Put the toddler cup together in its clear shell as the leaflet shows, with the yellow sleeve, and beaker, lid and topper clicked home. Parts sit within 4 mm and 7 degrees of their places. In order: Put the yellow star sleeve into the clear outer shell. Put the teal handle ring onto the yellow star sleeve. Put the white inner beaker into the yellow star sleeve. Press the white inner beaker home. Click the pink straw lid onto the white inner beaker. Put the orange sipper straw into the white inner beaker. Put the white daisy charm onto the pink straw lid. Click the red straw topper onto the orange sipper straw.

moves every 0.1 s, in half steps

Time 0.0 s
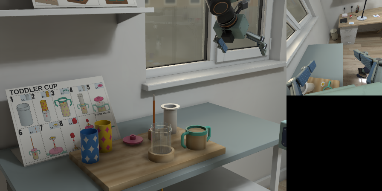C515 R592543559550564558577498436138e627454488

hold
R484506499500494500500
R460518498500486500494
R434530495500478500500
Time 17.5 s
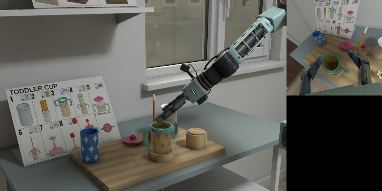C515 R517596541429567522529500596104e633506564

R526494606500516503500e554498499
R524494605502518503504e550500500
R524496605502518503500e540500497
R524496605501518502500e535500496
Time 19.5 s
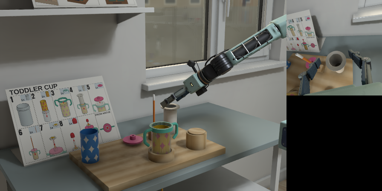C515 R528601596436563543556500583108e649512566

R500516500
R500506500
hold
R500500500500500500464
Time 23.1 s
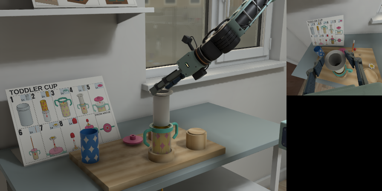C515 R516571533436563544556500583080e623480544

R500534500
R500540500
R500552500e469536526
R502570499e460554533
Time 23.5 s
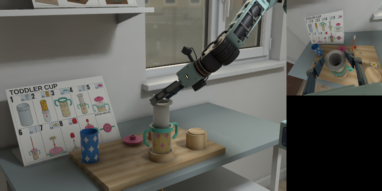C515 R516581533436563544556500583080e617485548

R502586499e452564536
R502580499e456564531
R502562499
R502542499
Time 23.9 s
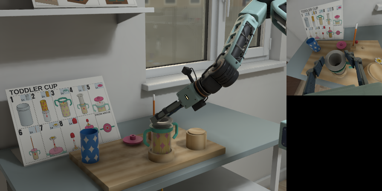C515 R516597533436563544556500583080e608499555

R500528500
R500514500
hold
hold
R501500502500500500510
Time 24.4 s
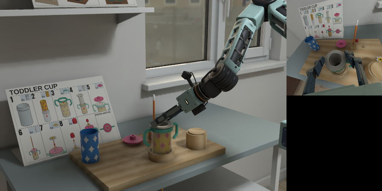C515 R516599533436563544556500583080e606502556

R500500500500500500509
hold
R500500500
R500498500
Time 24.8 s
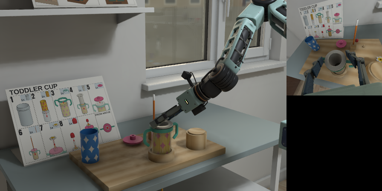C515 R516599533436563544556500583090e606502556

R502490499
R502482496
R502486496
hold
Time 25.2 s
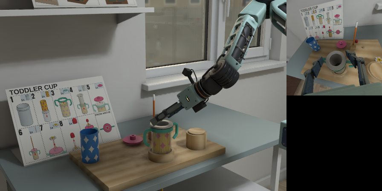C515 R517597532436563544556500583089e607499555

R498500501
R498500501500500500472
hold
hold
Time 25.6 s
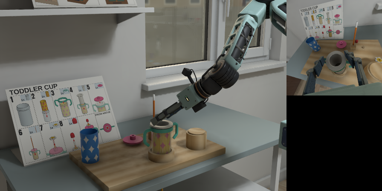C515 R516597532436563544556500583080e607499554

hold
hold
hold
R500502500
R500514500
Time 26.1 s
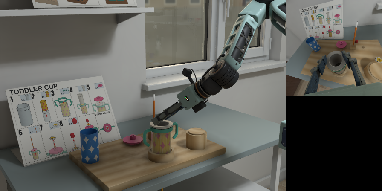C515 R516597532436563544556500583062e607499555

R498526501
R498530501e488530511
R501540502
R501540502
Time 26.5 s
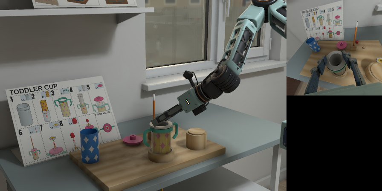C515 R516598533434560545556500583062e605503556

R501538502495500494505
R501520502
R503498500
R503484500
